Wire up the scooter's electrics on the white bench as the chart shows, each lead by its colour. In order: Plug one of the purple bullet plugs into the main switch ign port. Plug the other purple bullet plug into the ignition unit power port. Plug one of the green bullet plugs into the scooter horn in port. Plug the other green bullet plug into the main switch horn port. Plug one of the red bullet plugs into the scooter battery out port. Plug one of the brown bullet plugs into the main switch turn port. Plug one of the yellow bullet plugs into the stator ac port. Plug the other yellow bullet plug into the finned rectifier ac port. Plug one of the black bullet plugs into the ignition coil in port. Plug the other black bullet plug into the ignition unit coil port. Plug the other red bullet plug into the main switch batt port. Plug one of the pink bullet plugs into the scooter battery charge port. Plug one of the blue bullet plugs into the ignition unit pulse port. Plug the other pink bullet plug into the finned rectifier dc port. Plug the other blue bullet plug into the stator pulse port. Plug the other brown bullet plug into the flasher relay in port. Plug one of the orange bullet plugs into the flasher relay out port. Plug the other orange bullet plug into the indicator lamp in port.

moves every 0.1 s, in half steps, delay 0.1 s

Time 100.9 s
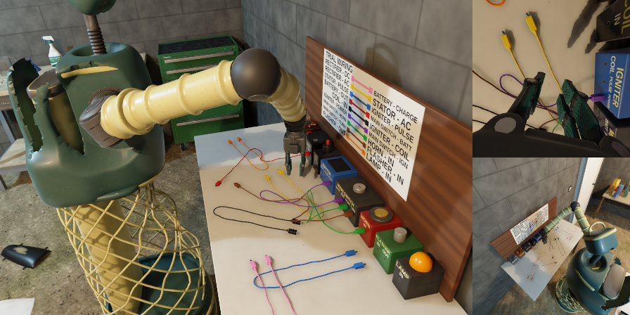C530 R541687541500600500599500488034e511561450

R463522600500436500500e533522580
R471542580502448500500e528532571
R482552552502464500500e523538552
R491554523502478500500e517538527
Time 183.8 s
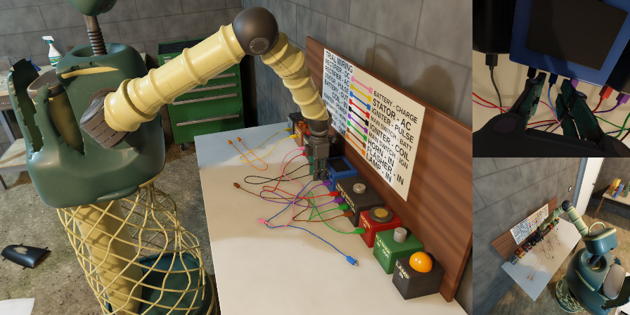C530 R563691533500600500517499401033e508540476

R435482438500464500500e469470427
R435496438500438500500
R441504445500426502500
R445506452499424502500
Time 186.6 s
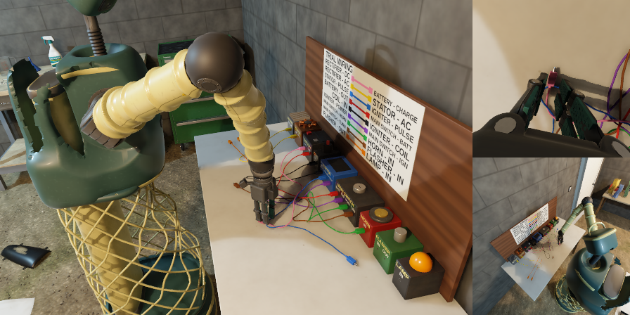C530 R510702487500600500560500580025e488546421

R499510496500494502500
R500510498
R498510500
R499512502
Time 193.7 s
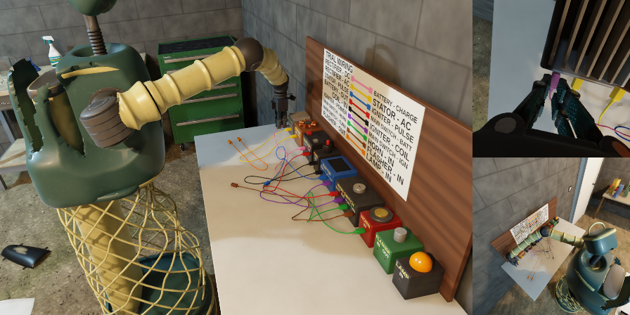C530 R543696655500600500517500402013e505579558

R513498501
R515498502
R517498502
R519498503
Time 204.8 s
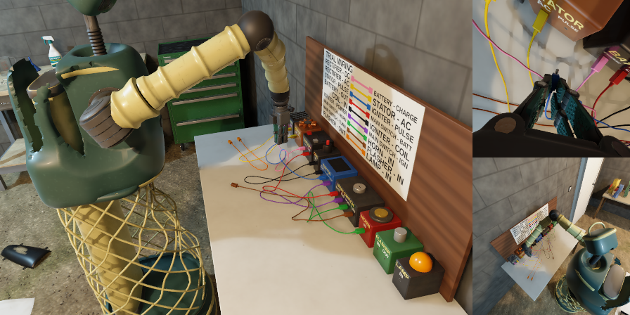C530 R539693608499600500531500405011e511555526

R539516533500520498500e505534528
R532508519
R518504506
R508500500
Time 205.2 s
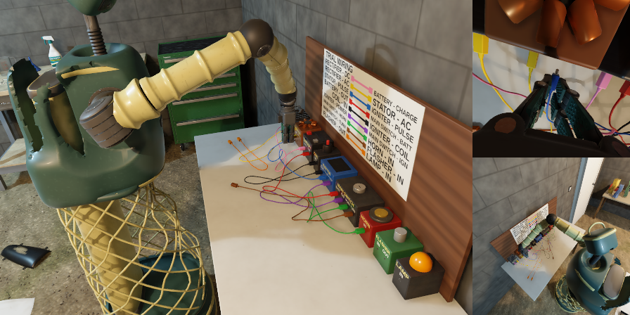C530 R547696615499600499517499401011e512560530

hold
hold
R500500500
hold
hold
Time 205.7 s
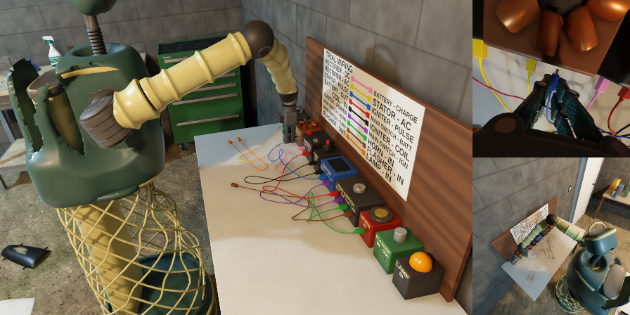C530 R547696615500600500517500402011e512560530

hold
R503498503
R508498506
R508500506
R509500504
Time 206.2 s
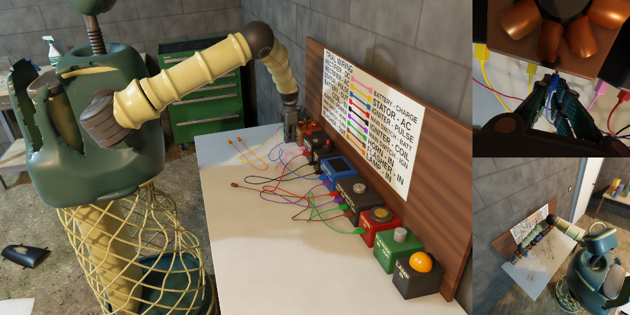C530 R549696616500600500517500402011e512561531

R511500503
R511500501
R511500501
R513498503
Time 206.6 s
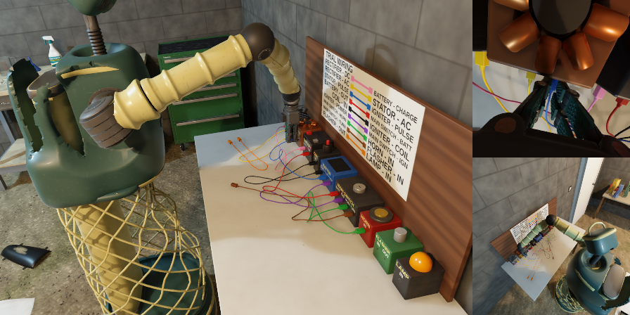C530 R551696616499600499517500402011e513563531

R513498503
R516498504501500498500
R519498503
R519498503
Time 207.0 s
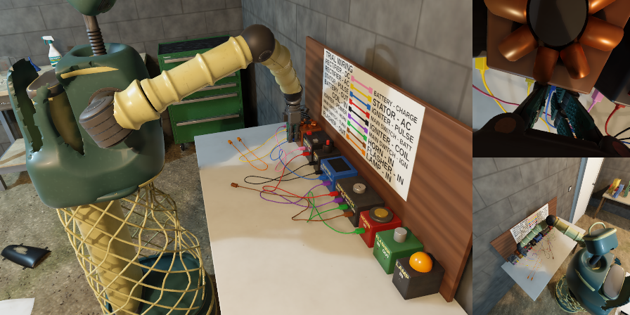C530 R552696616498600499517500401011e513564531

R500500500500500500500
R500500500501500498500
hold
hold
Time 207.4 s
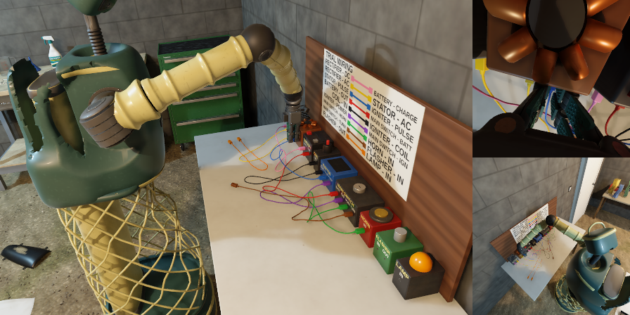C530 R552696616499600500517500401011e513563531

hold
hold
R498498500
R496498501
hold
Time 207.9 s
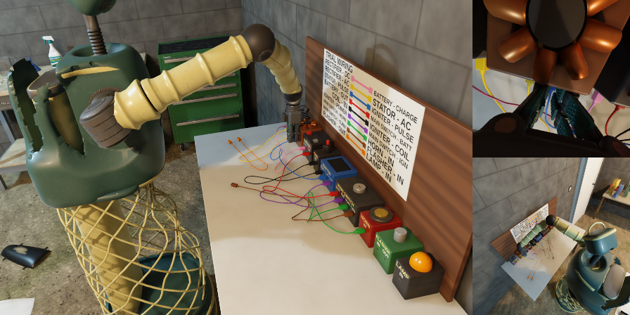C530 R552696616499600500517500401011e513563531

hold
R498498500
hold
hold
hold
R500500500
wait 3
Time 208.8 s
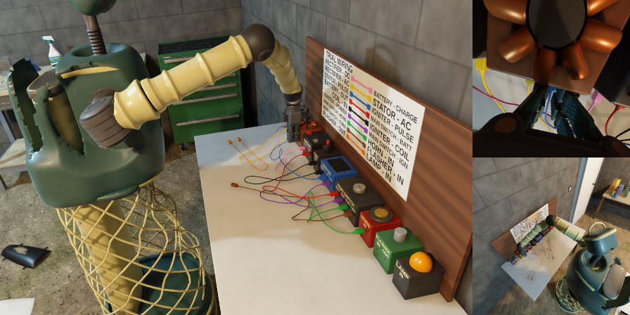C530 R552696616499600500517500401011e513563531

R498500500500500500519
hold
hold
R500498500
R500494498
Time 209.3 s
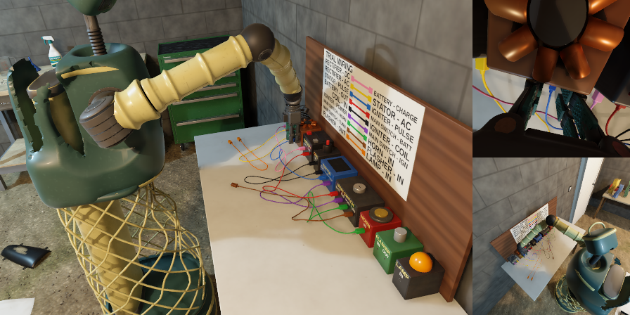C530 R552696616499600500517500401030e513563531

R495480495
R484466487500500500504
R469460458500498500500
R451466428500488500500e491436440
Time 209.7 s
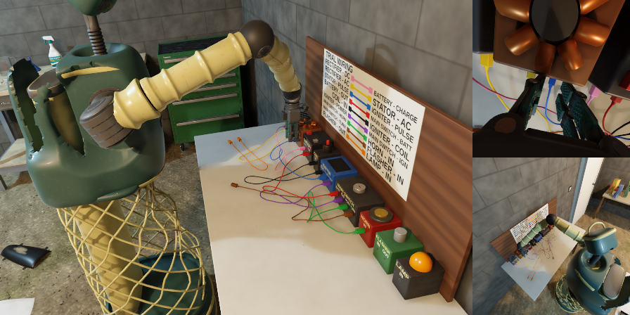C530 R550691614500600500517500402033e511555527

R436480411500462500500e497446422
R429492409500436500500e502462417
R430502419500424500500e505478422
R432508428498422500500e505488431
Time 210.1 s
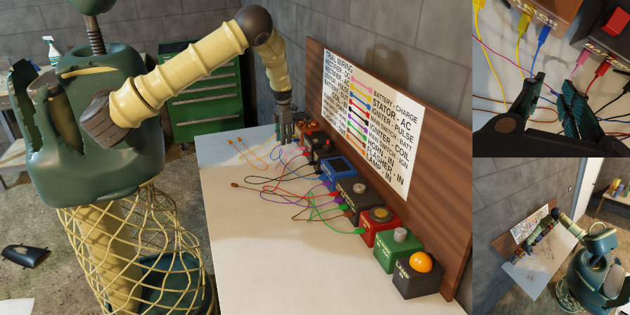C530 R536687595501600501550500413034e510545510

R434510434498422500500e507496436
R437510438499422502500e506498441
R439510439499422502500e505500445
R440510443498422500500e503502448
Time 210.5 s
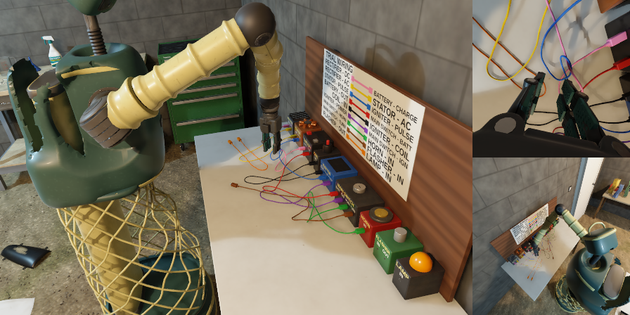C530 R521689581500600500590500456034e511544497

R443510444500422500500e502502450
R442510442498422500500e501502454
R440510441498424500500e499500457
R437512440498424500500e498498459
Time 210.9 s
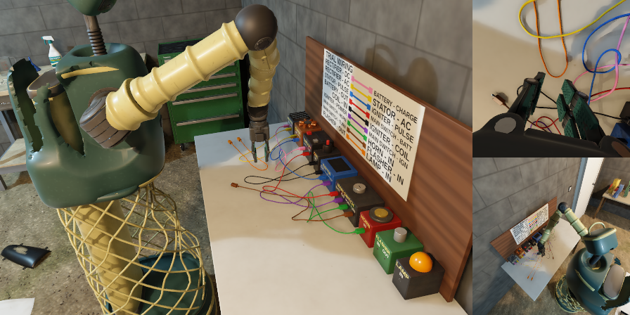C530 R508692569500600500599500515034e511544487

R434512436500424500500e496496462
R432512435500424500500e496496466
R434516436498430500500e497498474
R440522441498442500500
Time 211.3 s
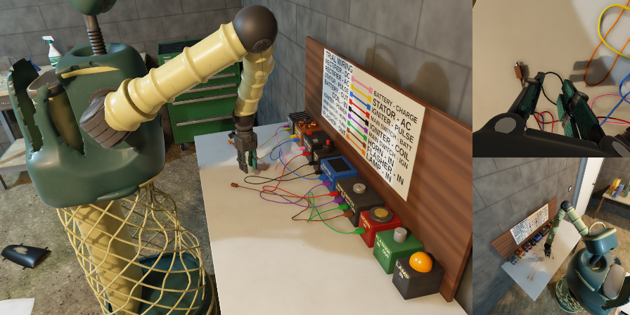C530 R494694554501600500574499567034e510543480

R456530456499460502500
R471532474500476502500
R487524489500490500500
R497512497
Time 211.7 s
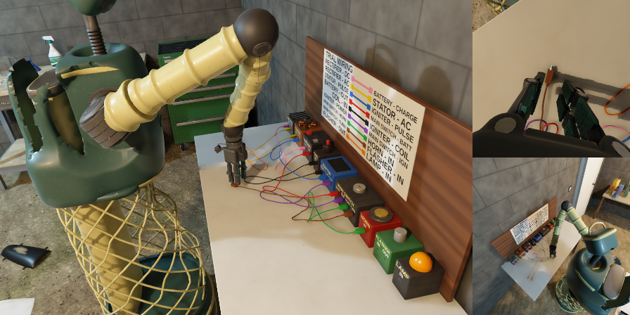C530 R485701546500600501554500584034e512546479

R500504500
hold
hold
R500500500500500500490
R500504500
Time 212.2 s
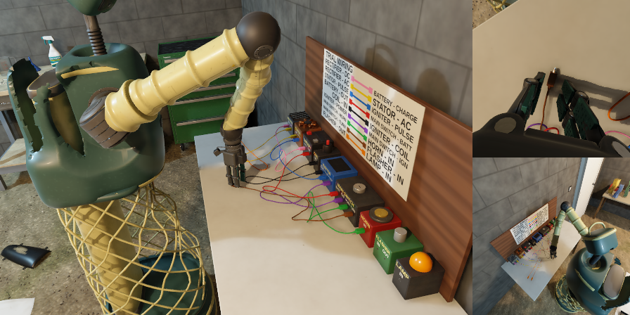C530 R485702546500600500554500584034e512547480

R501506498
R503508495498498500500
R503510495
R500510500
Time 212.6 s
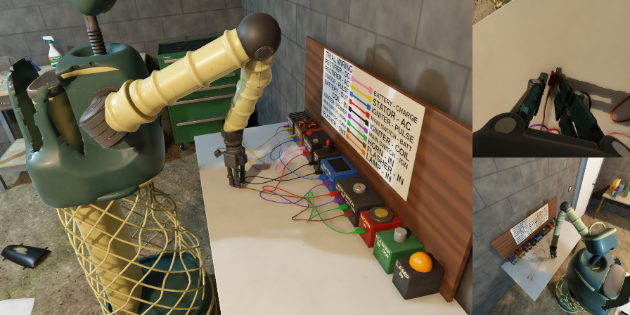C530 R485704545500600500553501585024e513548480

R500510500e507516494
R500510500e507516494
R500512500e506512500
R500512502
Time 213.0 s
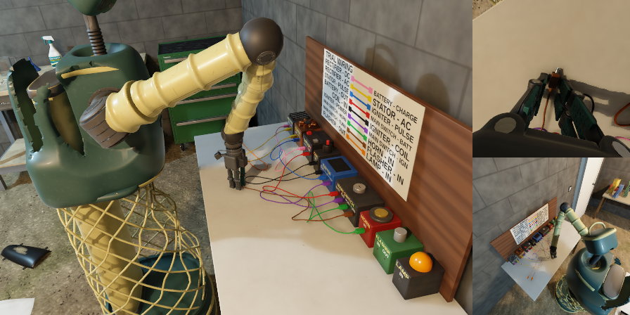C530 R485706545500600500553500585024e514551480

R500510502
R500500500
hold
hold
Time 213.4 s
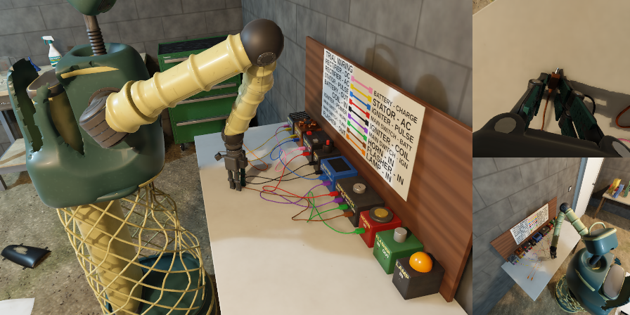C530 R486707545500600500553500585024e514552480

hold
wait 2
R498500500500500500476
hold
hold
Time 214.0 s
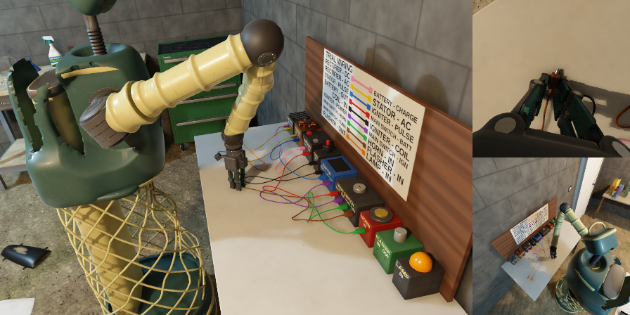C530 R485707545500600500553500585013e514552480

hold
hold
R500488500
R500470500
R500444498500508500500
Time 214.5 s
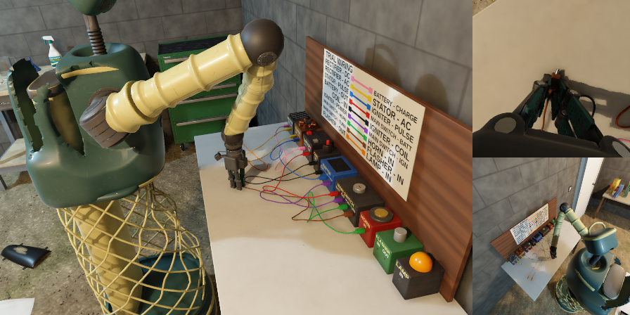C530 R485705545500600500553500585013e513549480

R500418494500518500500e461430458
R505404472500528500500e446424427
R510406442500536500500e435428397
R515428414500542502500e432446377
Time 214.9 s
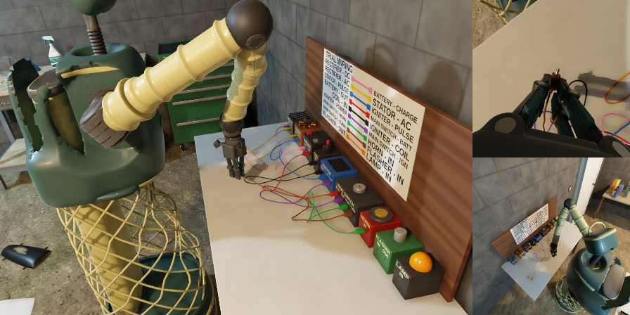C530 R486687541500600500566500575013e501533464

R520454394499546502500e432468369
R524474384498550500500e432484369
R527482380498552500500e427494374
R536488382498554500500e426500380
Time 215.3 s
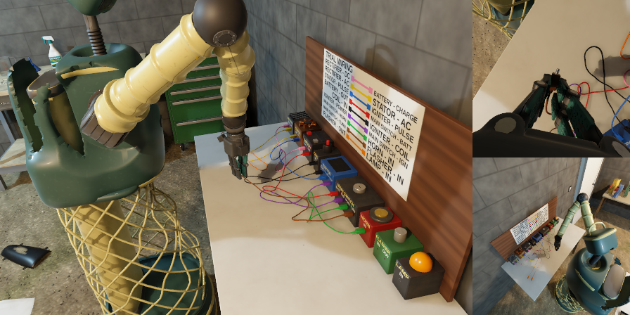C530 R491677518500600501588500547013e485528435

R545494383498556500500e428508394
R554500387496558501500e434514409
R561504392496560499500e443518424
R566508395498560499500e451518436
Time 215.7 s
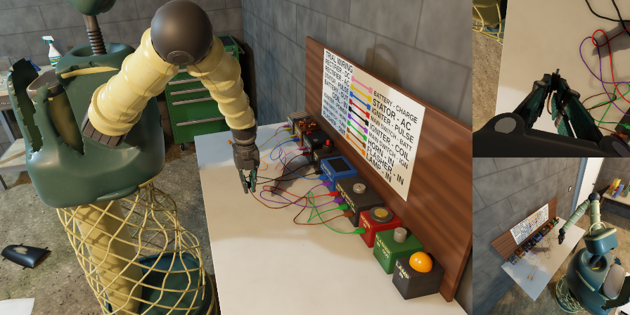C530 R501676493499600501600501506013e470532412

R568508394498560500500e458518447
R569508396498560500500e464520455
R570510395498560499500e470518462
R570510395496560499500e476518469
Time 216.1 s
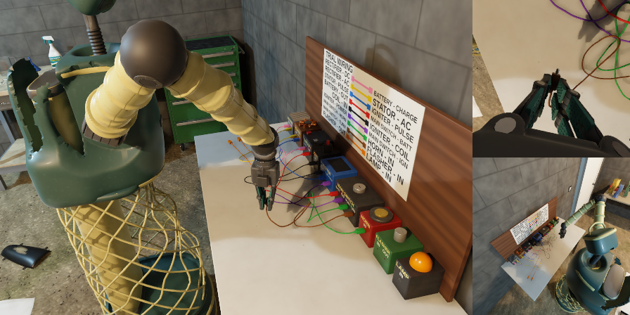C530 R515678470500600501593501462013e460537401

R570508395496558501500e483518475
R576510400498556500500e496520484
R585516410498554499500e513522495
R595524426498552499500e537526509
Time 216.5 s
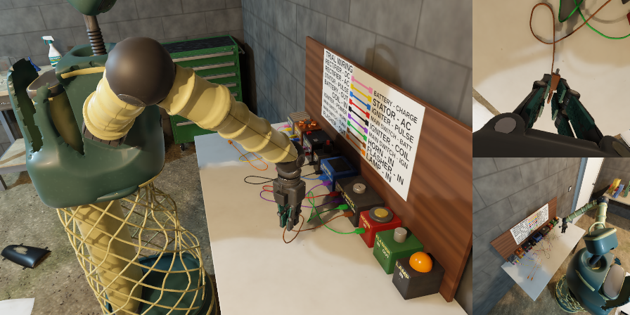C530 R531680448499600501568501427013e459542396

R606528446498550499500e560528526
R612534463498548499500e573534537
R613542475500544498500e581542543
R607546483500538498500e580546546
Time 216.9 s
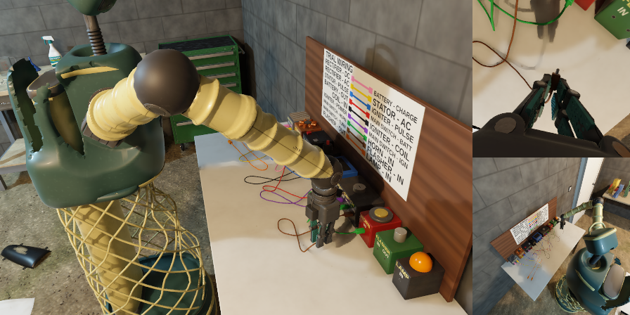C530 R554687437499600500537501407013e474550403

R595548490499532496500e573548543
R576540499499520496500e559542537
R561526503499508496500e545534530
R540512504500504498500e528522520
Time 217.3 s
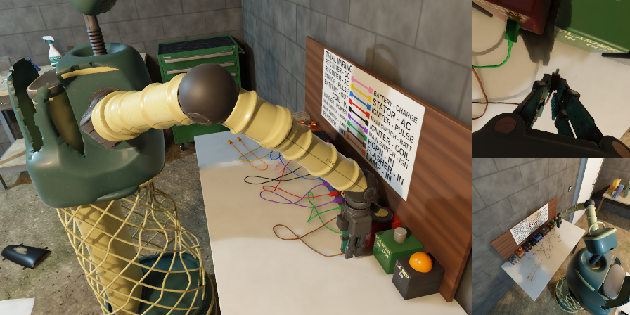C530 R573696435499600500518500402013e487559411

R519506503e513510511
R509500504e505504505
R502500501
R502500501
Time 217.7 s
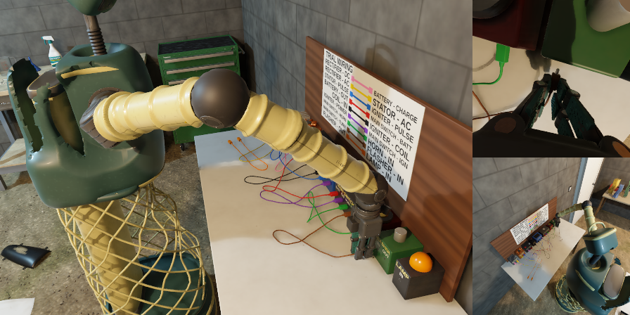C530 R578697436500600500517500401013e489561413

hold
hold
R498498500
hold
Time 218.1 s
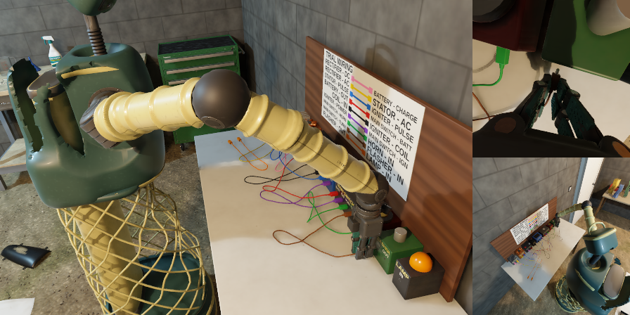C530 R578697436500600500517500401013e490561413

hold
hold
R503498505
R508498506
R508498508
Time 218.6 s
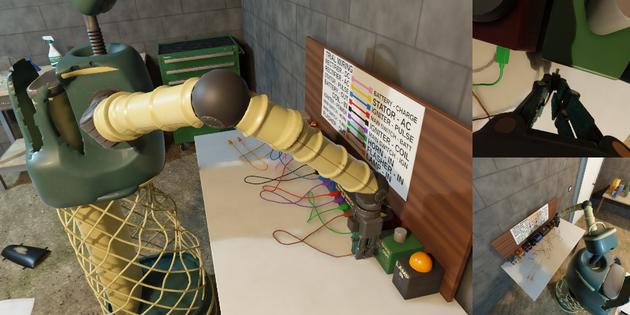C530 R579697436500600500517500401013e490561413

R510498506
R511498503
R509498504
R509498504500498498500
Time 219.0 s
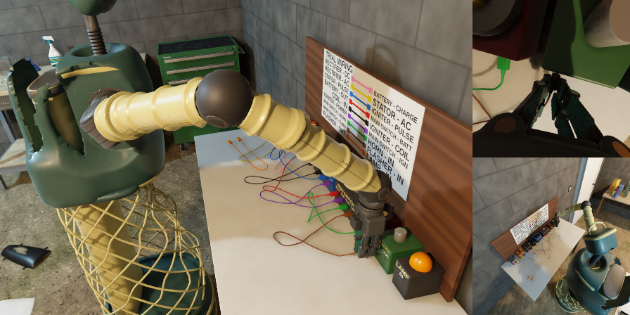C530 R581697437499600500517500401013e491562415

R513498503
R514498505
R516498504
R517498504
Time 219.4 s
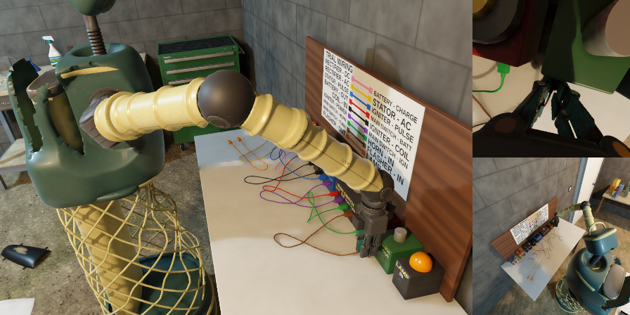C530 R582697437499600500518500402013e493563416

R517498504
R500500502500500500500
R500500500500500498500
hold
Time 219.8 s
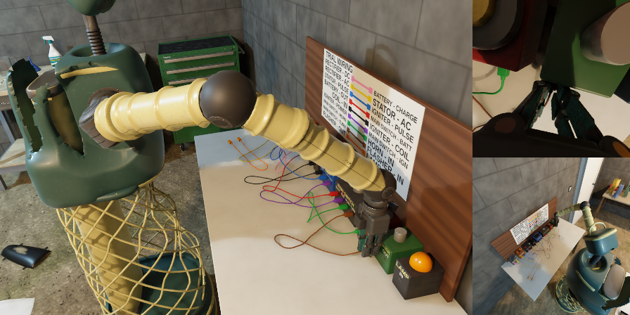C530 R583697437499600500517500402013e493563416

hold
hold
hold
R499498502500500498500
R497498503
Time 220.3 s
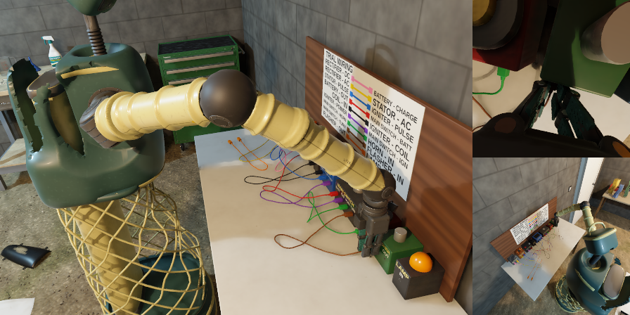C530 R583697437499600500517500402013e493562416

R496498501
hold
hold
R499498502
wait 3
R498498500500500500517
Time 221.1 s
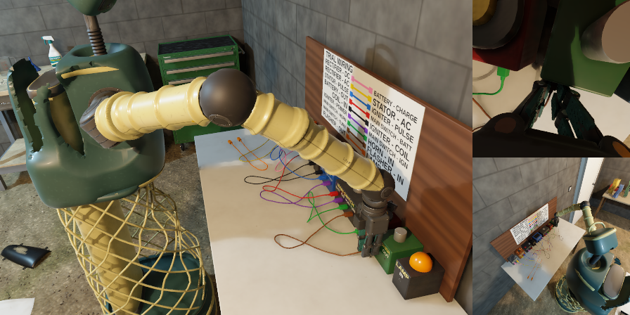C530 R583697437500600500517500402013e493562416

hold
hold
hold
R497492503
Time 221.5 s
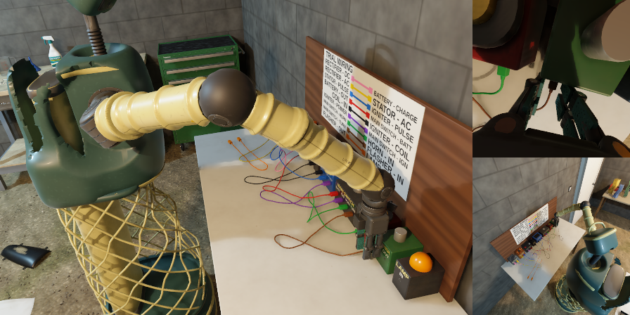C530 R583697437500600500517500402030e493562416

R492476502
R478462512500500500504
R453458535
R430464559500496500500e471446499
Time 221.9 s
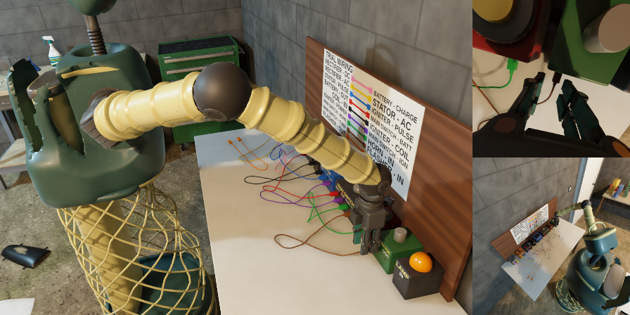C530 R578691441500600500517500402034e489555415

R426474581500488500500e480448509
R428486597500480502500e494456524
R439496608500478502500e507464537
R446502613499476502500e518472547
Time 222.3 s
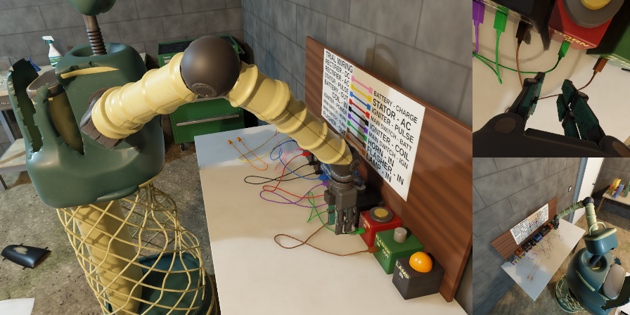C530 R563687461501600500529500404034e487545420

R449504616500472502500e526478553
R451506618500472502500e527482557
R453504617500470500500e528484561
R455504615500468500500e529486565
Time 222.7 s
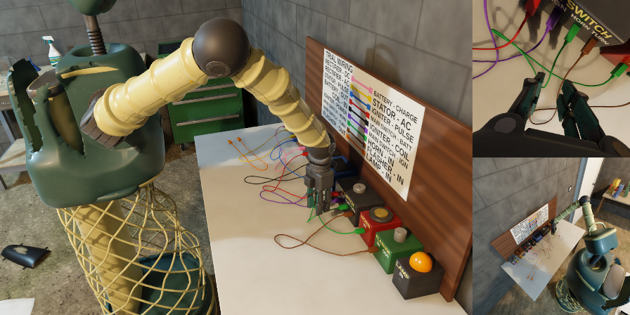C530 R552688486500600499549499413034e493540434

R453504615502468501500e529488567
R451506616502468501500e528492571
R453506615500466500500e529494573
R455504617500466500500e527498576
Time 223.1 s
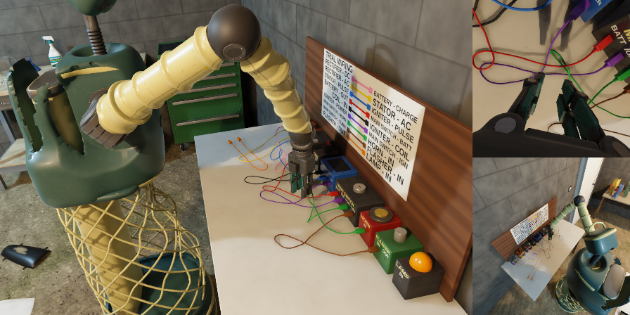C530 R542690511500600499570499428034e500537451

R453504617502466501500e526500578
R453506615502464501500e525502580
R453504615502464500500e523504583
R453504615500464500500e521508583
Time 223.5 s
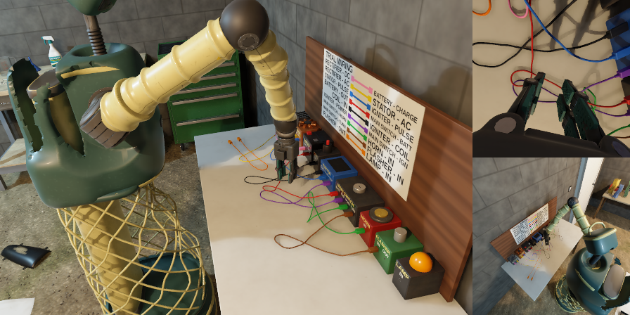C530 R532691537500600500586500449034e505537469

R455504615500464500500e519512582
R455506615502464501500
R453506615502464501500
R453504615500464500500e510516588
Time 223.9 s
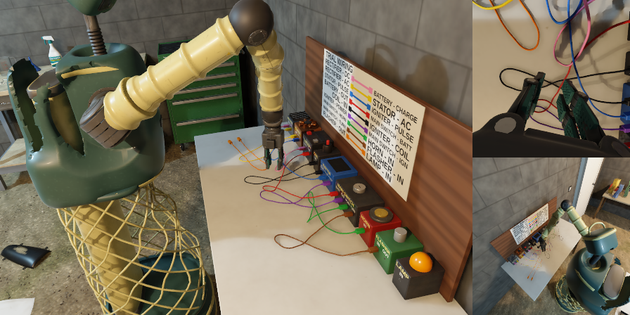C530 R522692562500600500597500475034e509540489

R453504615500464500500e509522584
R452506613502466500500e507524585
R454506613502468500500e503524586
R452506613502468501500e501528584
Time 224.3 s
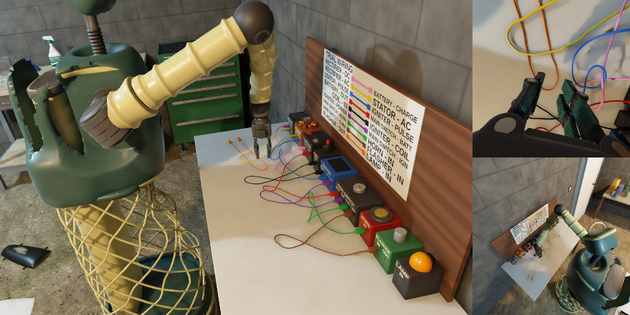C530 R512693588500600499600500501034e510545509

R455504615502468501500e497530585
R455504615500470500500e495532586
R453506615500470500500e493536584
R452506613502472500500e488536583
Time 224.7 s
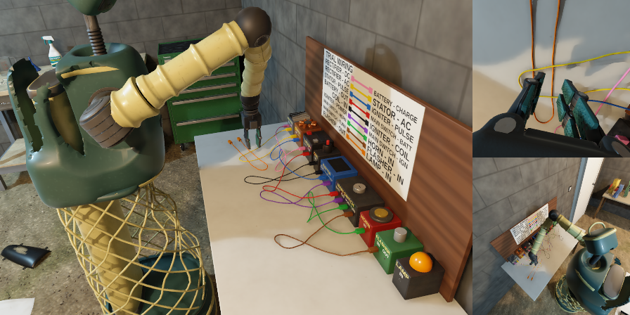C530 R502694613500600499597501525034e509552528

R454506613502474500500e484536584
R456506610502478500500e482538583
R459510599502480500500e480538575
R467518581502484500500e483538562
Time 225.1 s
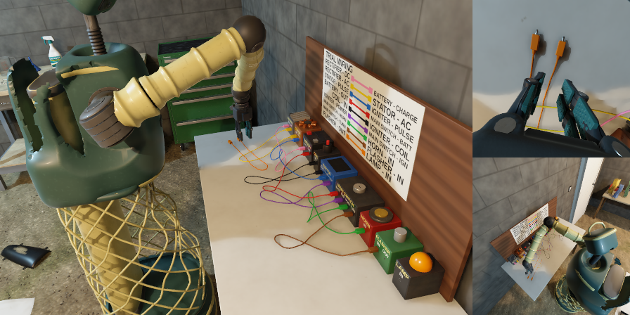C530 R493696637500600499591501542034e506561546

R479526555502490500500e492542543
R489530530502494500500e505544519
R497520511e512536499
R498510500e514528490
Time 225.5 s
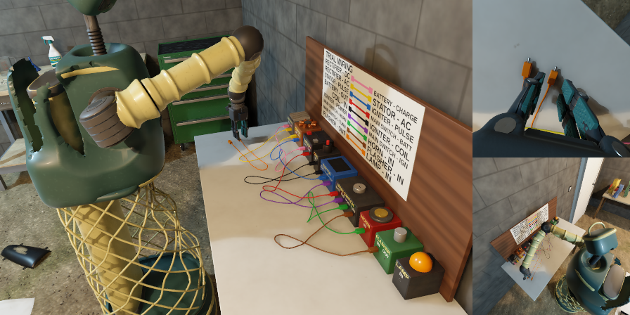C530 R489701646500600500588500547034e506570552

hold
R500502498
hold
hold
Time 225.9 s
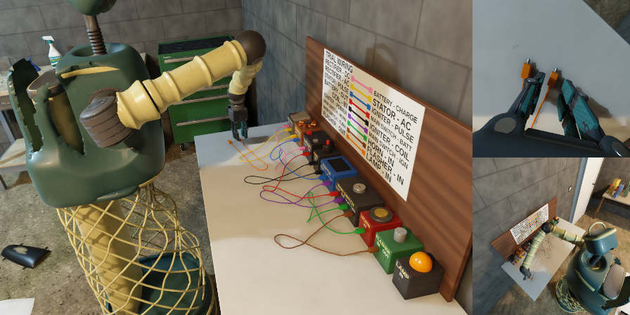C530 R489702645500600500588500547034e507571551

R502500500
hold
hold
R500500500500500500492
R500502498500504500500
